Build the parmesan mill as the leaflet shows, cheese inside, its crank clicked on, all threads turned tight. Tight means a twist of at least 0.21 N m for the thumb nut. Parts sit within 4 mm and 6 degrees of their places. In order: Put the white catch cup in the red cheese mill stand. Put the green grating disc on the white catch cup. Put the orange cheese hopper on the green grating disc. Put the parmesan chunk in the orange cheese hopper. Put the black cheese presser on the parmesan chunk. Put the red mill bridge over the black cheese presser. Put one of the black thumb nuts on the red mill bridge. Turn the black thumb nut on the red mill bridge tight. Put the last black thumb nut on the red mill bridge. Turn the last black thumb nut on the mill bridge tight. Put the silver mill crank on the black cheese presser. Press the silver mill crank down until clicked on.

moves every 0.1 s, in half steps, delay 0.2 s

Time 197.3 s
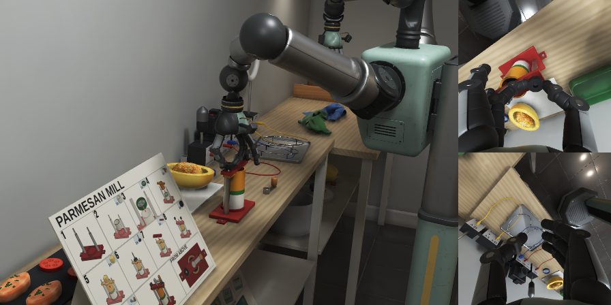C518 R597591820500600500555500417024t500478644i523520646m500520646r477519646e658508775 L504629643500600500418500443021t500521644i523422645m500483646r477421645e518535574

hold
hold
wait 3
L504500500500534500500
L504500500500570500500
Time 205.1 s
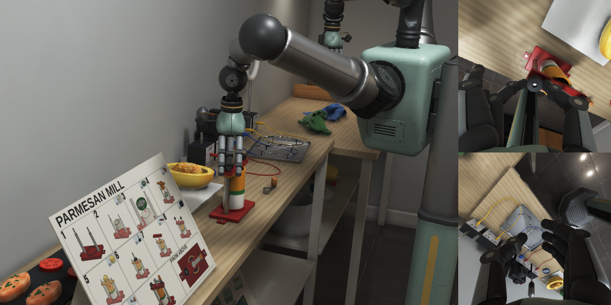C518 R597591820500600500555500417024t500478644i523520646m500520646r477519646e658508775 L503629642499600500506500600022t500521645i523415642m500481646r477415641e518535574

L504498498500606500500i500503501
L504498498500604498500e502488504
L504498496500604498500
L504498496500598500500e506482506
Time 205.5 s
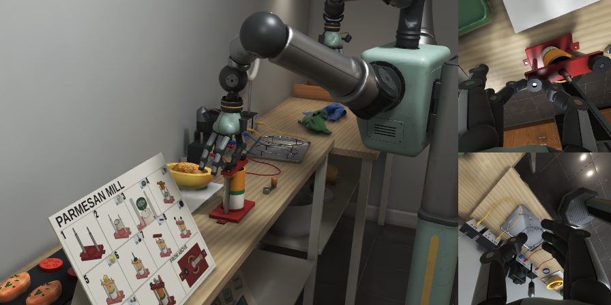C518 R597591820500600500555500417024t500478644i523520646m500520646r477519646e658508775 L503629643499600500576501565022t500520645i523419644m500481646r477421645e518534574

L504498496500562500500
hold
hold
hold
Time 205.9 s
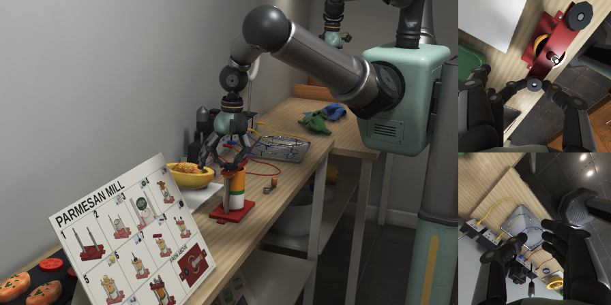C518 R597591820500600500555500417024t500478644i523520646m500520646r477519646e658508775 L503629643499600500600501505022t500520645i523422645m500481646r477422645e519531575

Lt500494498m500510497
L502498496500492500500t500499500m500501500
L502498496500470500500t500501500m500499500e492516496
L502498498500444500500
L502500498500416500500t500501500m500499500
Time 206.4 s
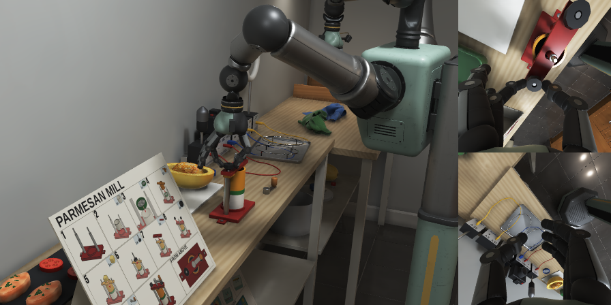C518 R597591820500600500555500417024t500478644i523520646m500520646r477519646e658508775 L503629643499600500600501506023t500521645i523422645m500480646r477422645e519531575

L502500498500396500500t500501500
L502498498500388500500t500504500m500497500e498506500
L500498498500386502500m500498499
L500498500500386502500i500498499m500499500r500498499
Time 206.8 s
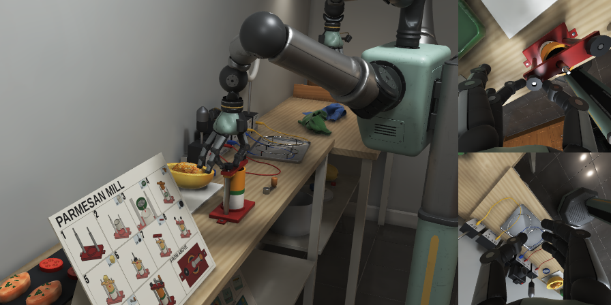C518 R597591820500600500555500417024t500478644i523520646m500520646r477519646e658508775 L504629642500600500580500560026t500522645i523422645m500478647r477422645e518535574

L502498500500386500500i500488493m500499500r500487493e496504502
L502500498500386500500i500483491r500486492
L502498498500384502500i500484490r500486492
L502498498500386502500i500488491r500487491e500496504
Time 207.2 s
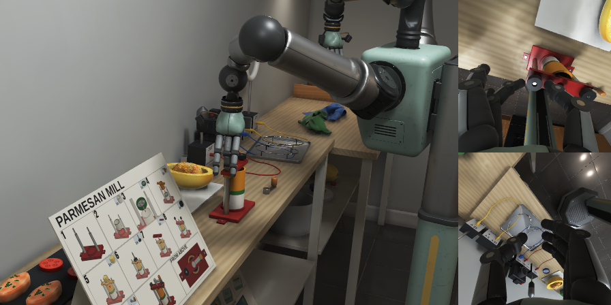C518 R597591820500600500555500417024t500478644i523520646m500520646r477519646e658508775 L503629642500600500505500600031t500525645i523419643m500476646r477419644e517536574

L502500498500386500500i500496496r500490492
L502498500500384500500e498500504
L502498498500386500500r500496496
L502500498500384502500e498504502
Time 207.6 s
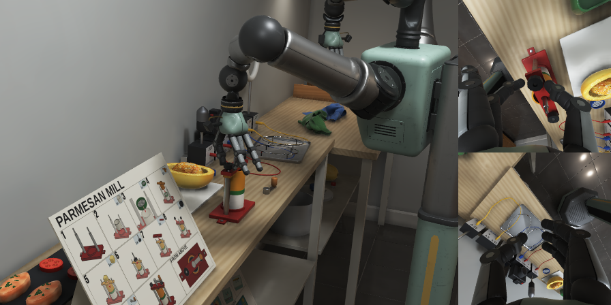C518 R597591820500600500555500417024t500478644i523520646m500520646r477519646e658508775 L503629642500600500426500568032t500526645i523405636m500476646r477401633e517537573

L502500498500386502500i500495496r500496496
L502498498500386500500
L502498498500394500500e496504502
L500500498500434500500i500496497
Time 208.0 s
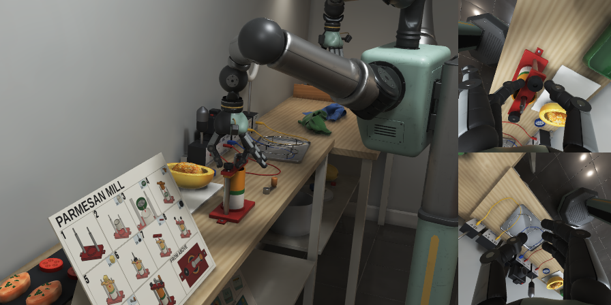C518 R597591820500600500555500417024t500478644i523520646m500520646r477519646e658509775 L503629642500600500401500487032t500526645i523405636m500476646r477402633e517538573

L502500500500478500500i500496496
L502498500500496500500i500496496r500496496
L502498498
Lt500498500m500501500r500495496
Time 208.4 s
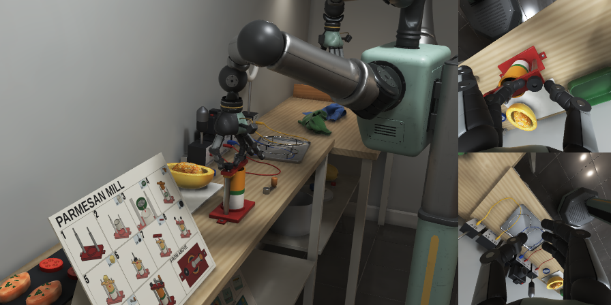C518 R597591820500600500555500417024t500478644i523520646m500520646r477519646e658508775 L503629642500600500420500440032t500526645i523401632m500476646r477402633e517539573

L502500498500504500500t500495500m500505500
L502498498500508500500t500495500
L502498498500518500500t500496500m500505500
L502498498500532500500t500497499m500504499r500499499
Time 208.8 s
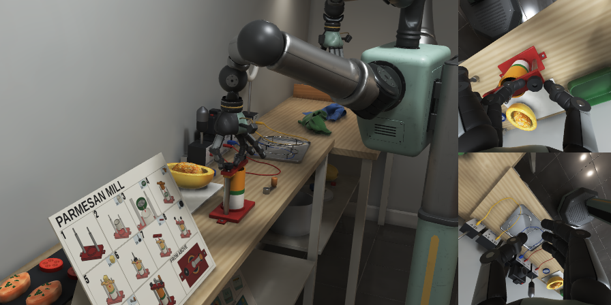C518 R597591820500600500555500417024t500478644i523520646m500520646r477519646e658508775 L503629642500600500420500440029t500524645i523398629m500477646r477400632e517539573

L502500498500562500500t500492497i500504503m500511496r500502501
L502500500500590500500t500488495i500506505m500518493r500505504e500492504
L502498500500602500500t500488495i500506505m500518493r500507505
L504498500500604500500t500487495i500506505m500518493r500505504e502490504
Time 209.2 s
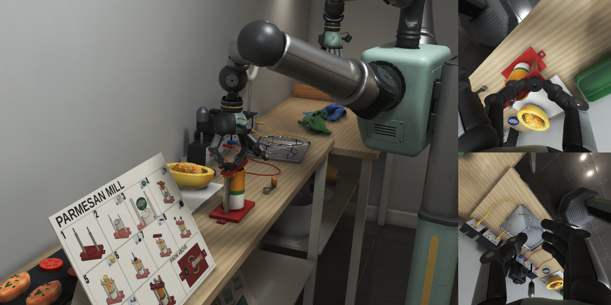C518 R597591820500600500555500417024t500478644i523520646m500520646r477519646e658508775 L503629642500600500406500465024t500522645i523399630m500480646r477400631e517539573

L504498500500604498500t500487496i500506505r500503502
L504498500500606498500i500507504r500501501
L504498500500604500500i500507504r500501501e500492504
L504498498502604500500i500507504r500502501
